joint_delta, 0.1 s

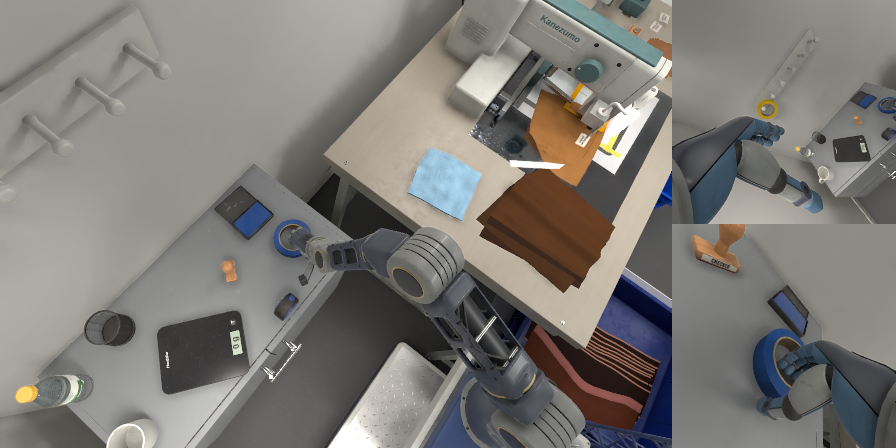R joints 11 64 8 94 26 -17 -28, 800 -192 817, 0 0 -100, 98 -19 0, 46, tips 13 10 104, 18 68 106, 3 69 105, -10 69 102. L joints 10 8 -9 34 12 102 -12, 568 197 1589, 0 0 -100, -100 0 0, 81, tips 13 10 103, 18 -89 104, 3 -89 105, -11 -90 102. Torso joints 622. Camera 605 51 1895, 14 -32 -94, -78 -61 9

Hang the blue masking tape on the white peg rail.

R501499501501499499500499t500502500i500498500m500497500r500497500
